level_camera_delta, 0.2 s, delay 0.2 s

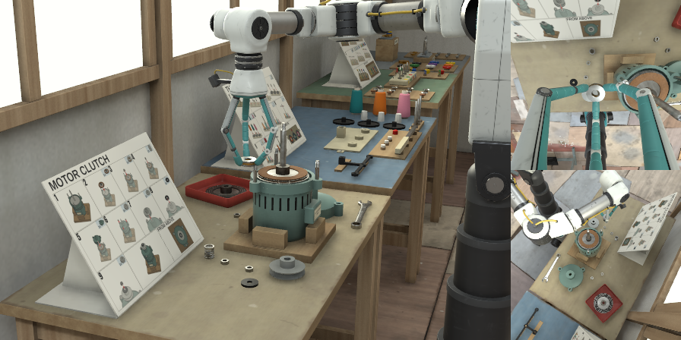R -14 450 1540, 0 100 0, 79 0 61, 32, tips 0 -23 199, 19 11 200, -19 11 200. Base. Camera 696, 0 29 96, 100 -1 0

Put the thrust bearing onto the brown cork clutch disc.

R545420570500508499485t500511497i486492495m514492495 B500500500
